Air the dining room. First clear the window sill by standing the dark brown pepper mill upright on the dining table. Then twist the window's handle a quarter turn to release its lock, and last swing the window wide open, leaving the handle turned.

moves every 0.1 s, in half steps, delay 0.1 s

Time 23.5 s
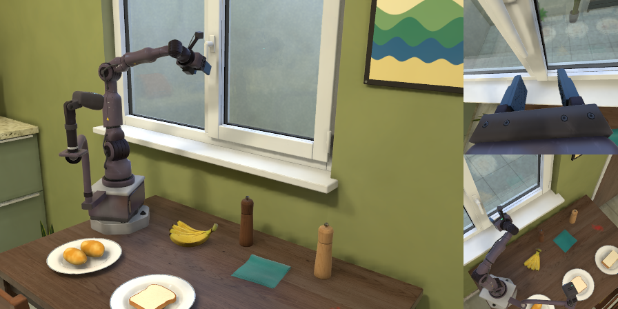C517 R470549698545546577586500450053e382553686

R482468532
R488478518501498498497
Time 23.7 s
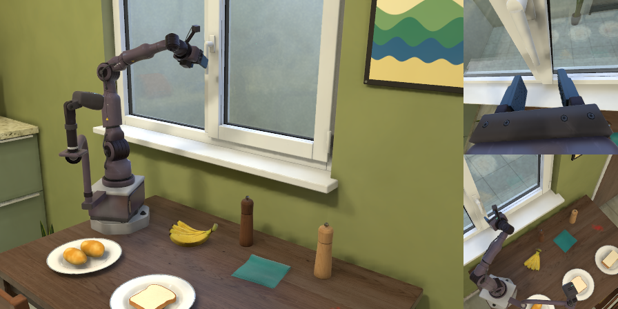C517 R467544703544544578587500451053e380553687

R494488508503498500497
hold
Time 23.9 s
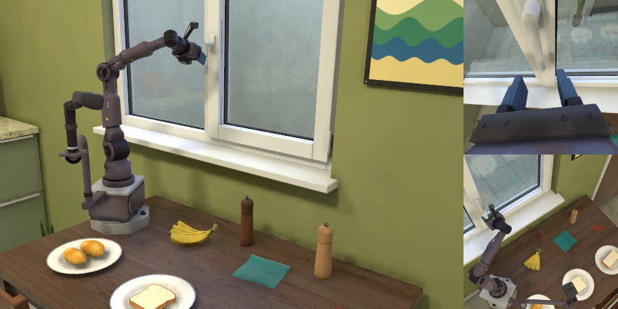C517 R465541705544544578587500451050e380553688

R502500501500500500500
hold
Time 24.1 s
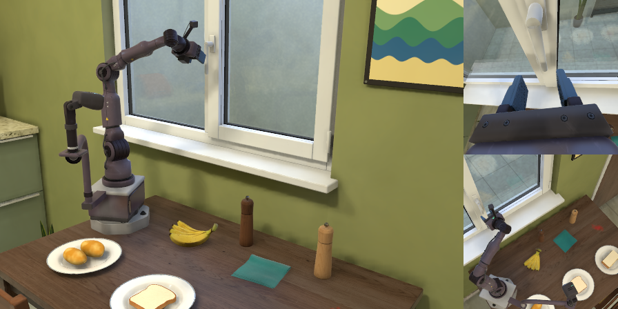C517 R465541705543543579588500452050e380553688

hold
hold
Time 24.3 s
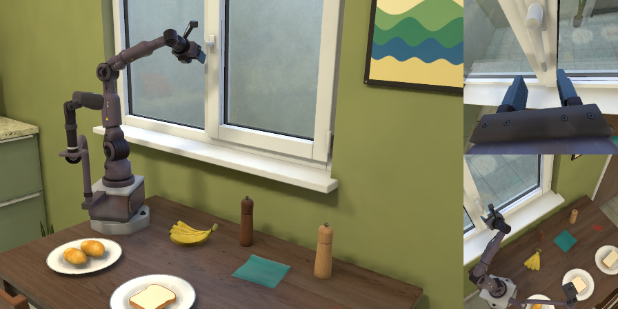C517 R465541706544544579587500452050e380553688

R507508511
R515516523500500500493
R527526540
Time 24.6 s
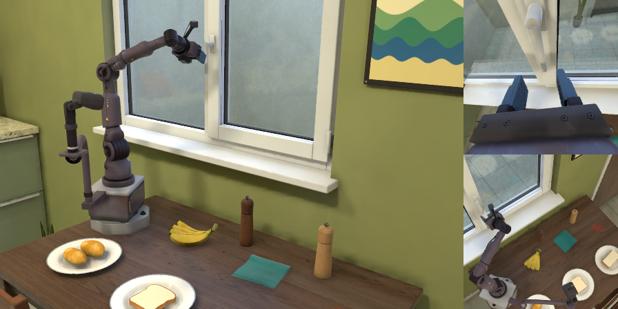C517 R466541706544543579587500451050e380553688

R535532552500500500490
R533532554
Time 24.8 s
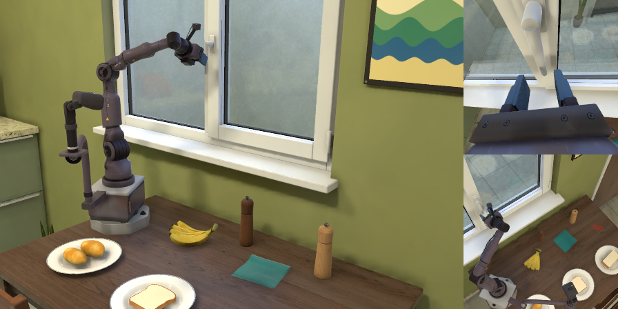C517 R468544710544544579588500452043e380553688

R527526546
R517518530
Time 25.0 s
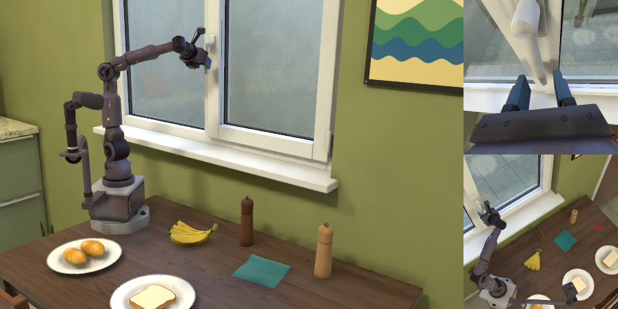C517 R472547716543543579588500452040e381553687

R510510516
R505504507
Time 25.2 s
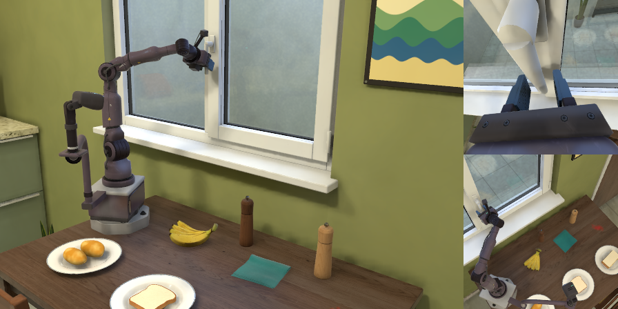C517 R474549720544543579588500452040e382553686

hold
hold
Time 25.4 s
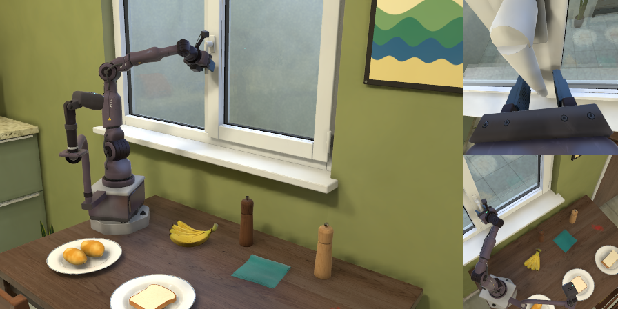C517 R475550721544543579588500452040e382553686

R500498500500500500460
hold
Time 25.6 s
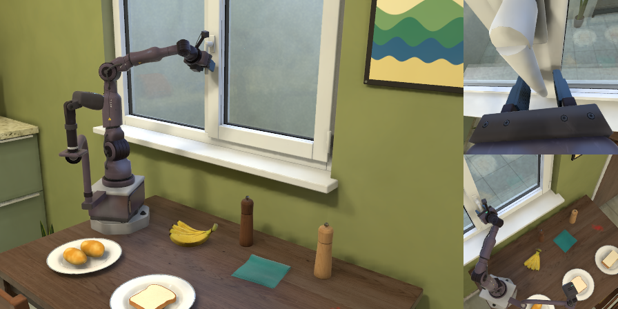C517 R475550721544543579588500452040e382553686

hold
hold
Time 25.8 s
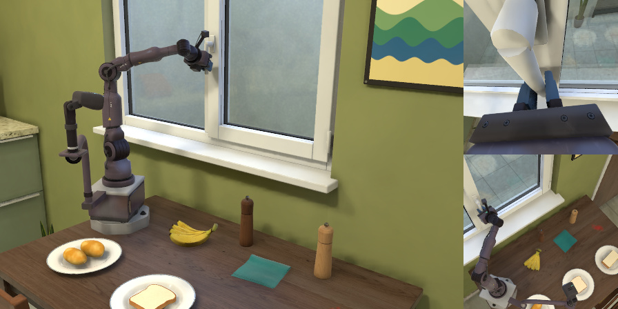C517 R475550721544543579588500452017e382553686

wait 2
R508500494492500491500
R515500489485500480500
R525498479474500468500
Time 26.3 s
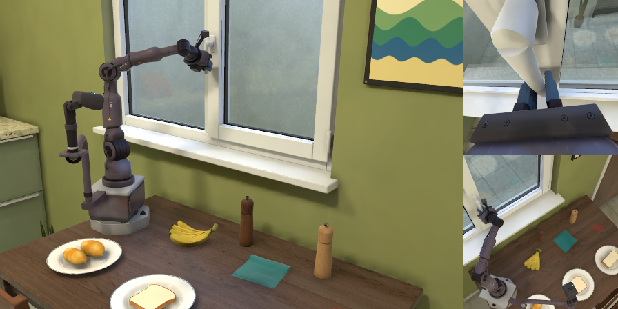C517 R475550721544544579588499452017e382553686

R532496474469500459500
R534492471466500456500
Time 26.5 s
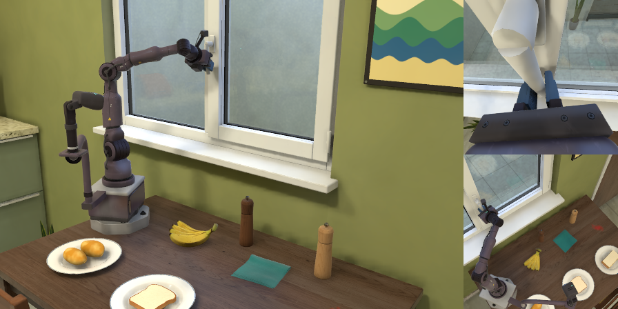C517 R477550719548545576587488452017e383553686

R534490471464500455500
R533486473464500455500
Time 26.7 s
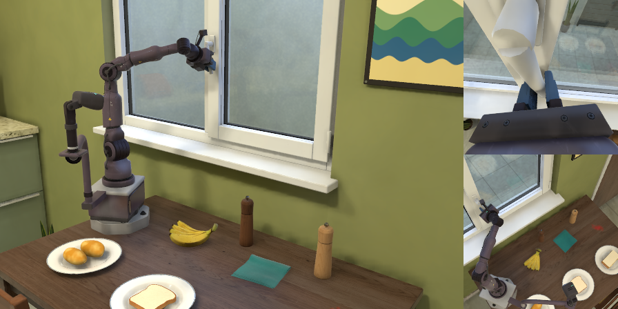C517 R479549717553546572585474454017e383553686

R533484473464500455500
R532480474464500455500
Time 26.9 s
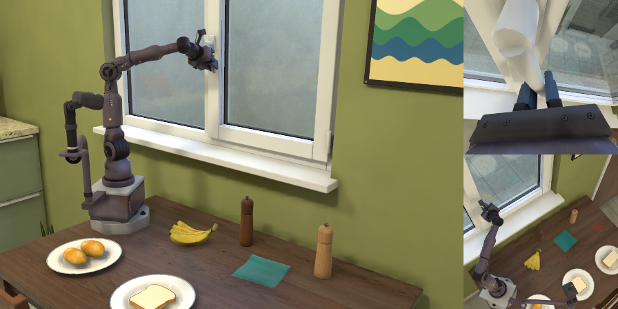C517 R482548715558545568581461457017e383553685

R530478476464500455500
R529474475464500455500
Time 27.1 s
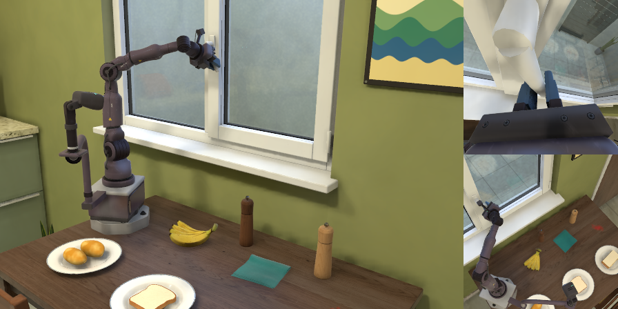C517 R484547713563544564576448461017e383553685

R528472476464500455500
R525468479464500455500
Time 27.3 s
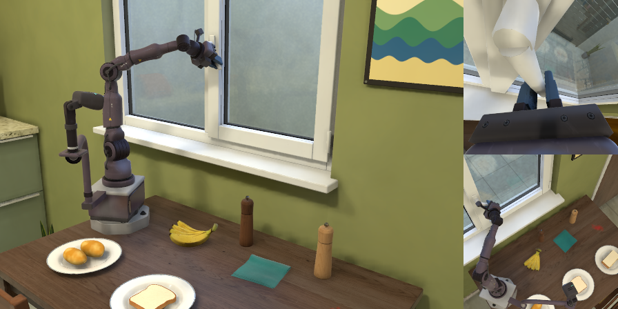C517 R486545712568542560569436466017e384553685

R524466481464500455500
R521464481464500455500
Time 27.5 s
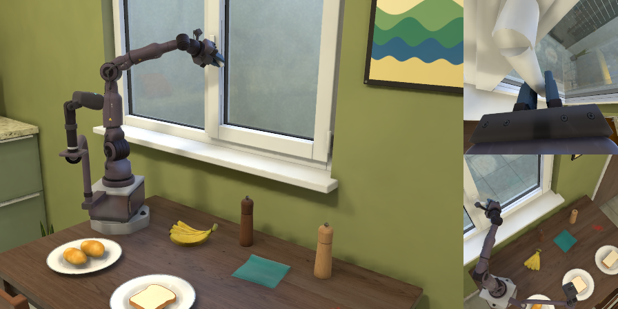C517 R488542710573539556561426473017e384553685

R520462483464500455500
R517460486464500455500e497502510
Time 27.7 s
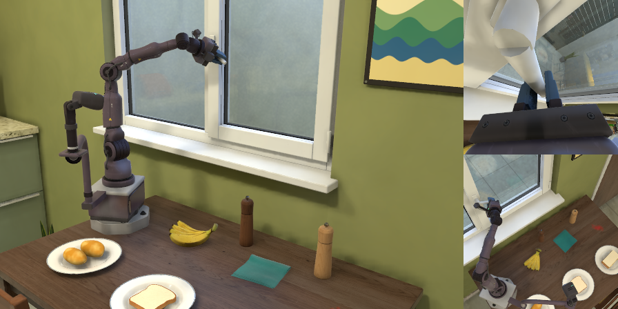C517 R490540709577536553552417480017e384553685

R514458486464500455500
R512456489464500455500
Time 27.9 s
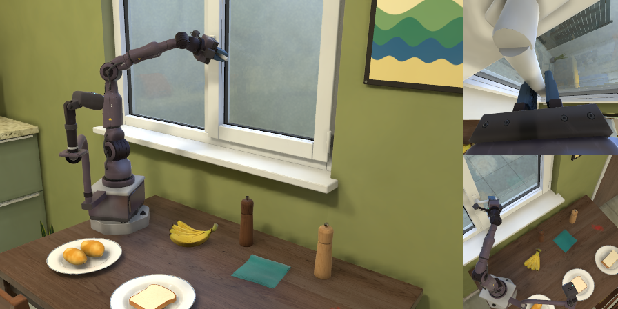C517 R491537708581531550542410487017e383553686

R510456490464500455500
R508454494463500454500
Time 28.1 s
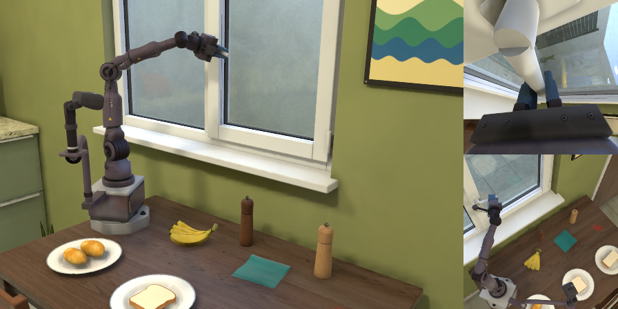C517 R492534707584526547531405496017e383553686

R504454495463502454500
R503456497466502456500
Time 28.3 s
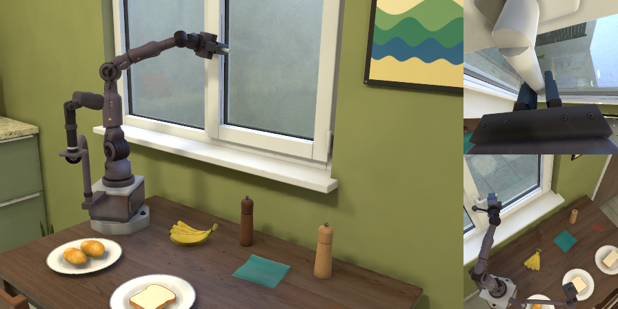C517 R493531706587520545520402504017e383553686

R501462498471502463500
R498472499478502474500
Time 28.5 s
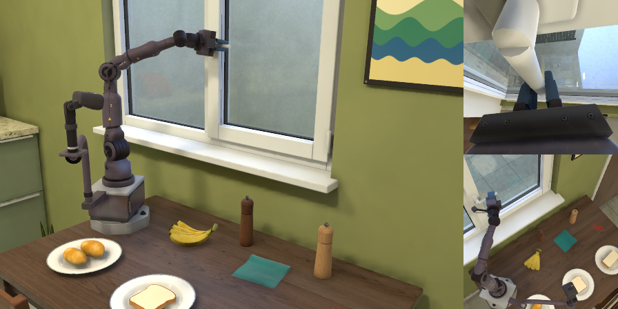C517 R493527706589514544510401513017e382553686

hold
hold
R494484492489498485500
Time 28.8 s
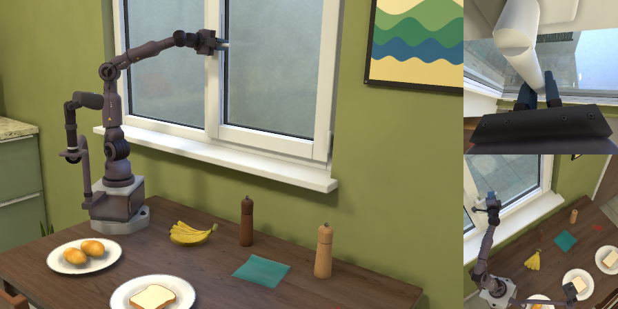C517 R493527706589514544509401513017e382553686

R487490481492496491500
R478496464495490496500
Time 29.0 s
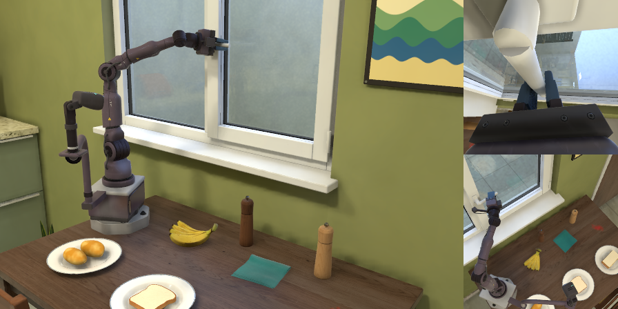C517 R492527705588514545509401514017e382553686

R471500450500486500500
R463500435502482501500
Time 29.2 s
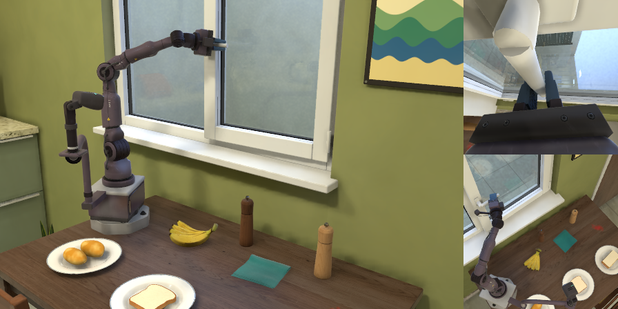C517 R490527701586514549508401514017e381553686

R462500427502480501500
R463500423500480500500
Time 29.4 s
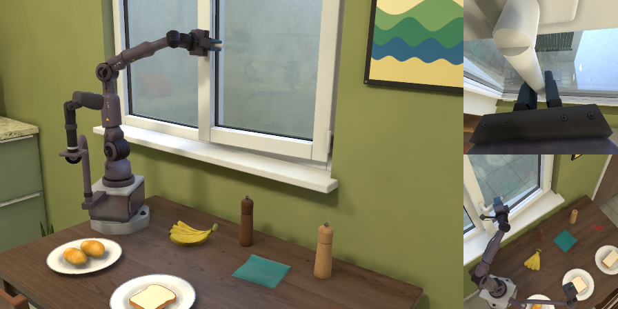C517 R485527693582514555507401514017e380553685

R467500421500480500500
R470500420500480500500
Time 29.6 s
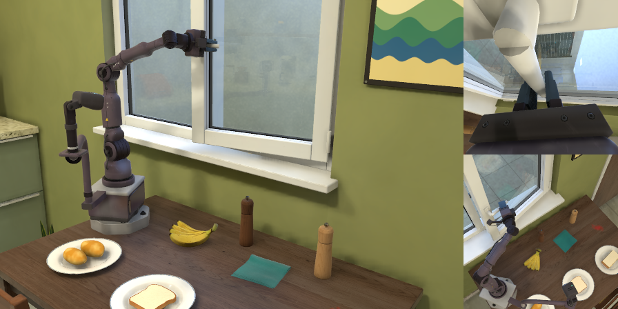C517 R481527684577514562506401515017e381553683

R474500419500482500500
R477500424500482500500
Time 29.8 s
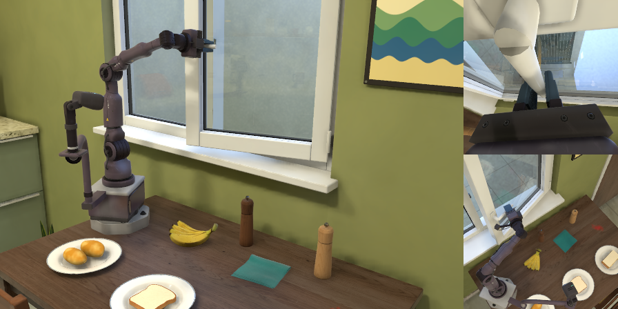C517 R478527675571514568505401516017e385552680

R481500429500484500500
R487500443501488498500
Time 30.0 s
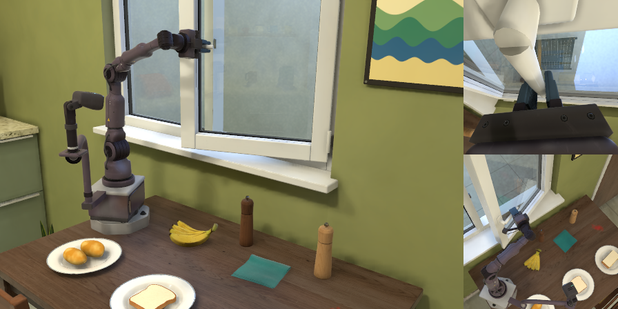C517 R476527667566515574504401516017e390552675

R490500455501492498500
R493500471503496500500
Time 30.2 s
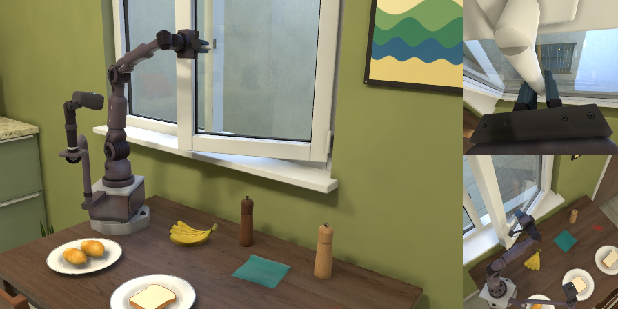C517 R475527661562515577503401517017e395553671

R495500481503498500532
hold
